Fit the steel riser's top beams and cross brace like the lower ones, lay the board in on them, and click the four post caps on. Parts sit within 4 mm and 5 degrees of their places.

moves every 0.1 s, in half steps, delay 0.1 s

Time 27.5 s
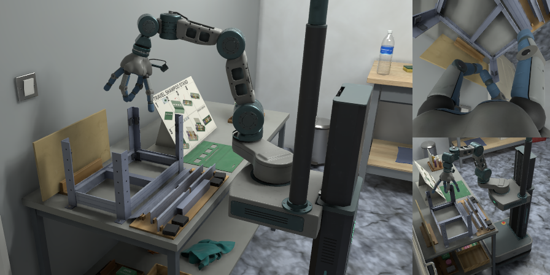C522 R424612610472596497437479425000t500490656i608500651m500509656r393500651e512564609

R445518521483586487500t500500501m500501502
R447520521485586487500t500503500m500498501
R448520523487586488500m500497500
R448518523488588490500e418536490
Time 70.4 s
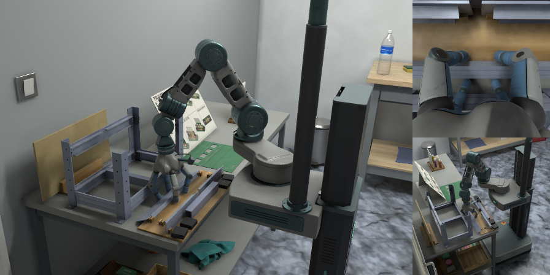C522 R467695587511599495407508465074t500454657i546500658m500547658r453500658e501571601

Rt500505500i494500500m500494500r505500500
Rt500499500i494500500m500499500r501500500
Rt500501500i497500499m500498499r502500500
Rt500507498i488500496m500488497r511500497
Rt500514496i479500493m500479494r521500494
Rt500517495i474500491m500473491r526500491
Rm500475492
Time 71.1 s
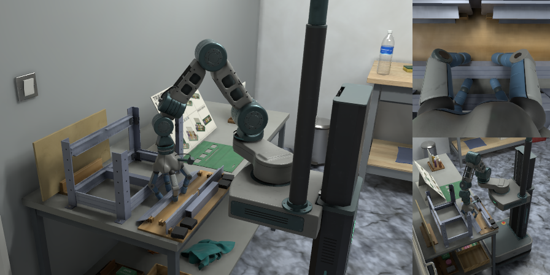C522 R467695587511599495407508465065t500458657i542500657m500542657r458500657e501571601

Ri476500492r520500494
Rt500514496i476500492m500479493
R500504502r520500493
R502500500
R502496500
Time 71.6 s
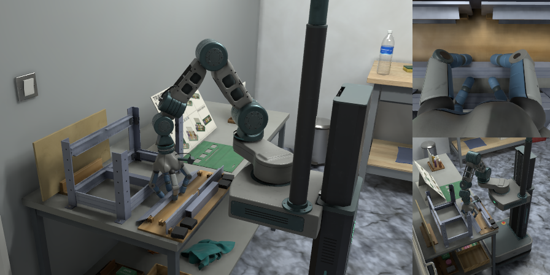C522 R467694587511599495407508465058t500461656i539500656m500538656r463500656e501571601

R502490500
R502486500
R502488500
R500492500
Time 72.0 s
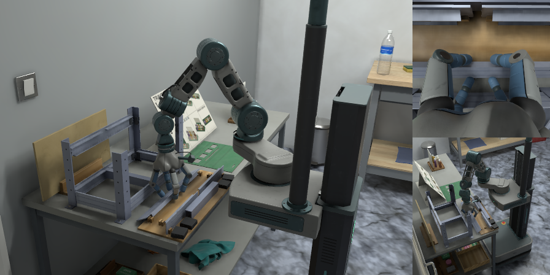C522 R468692587511599495407509465058t500461656i539500657m500538656r463500656e503570601

R500494500
R500494500
hold
hold
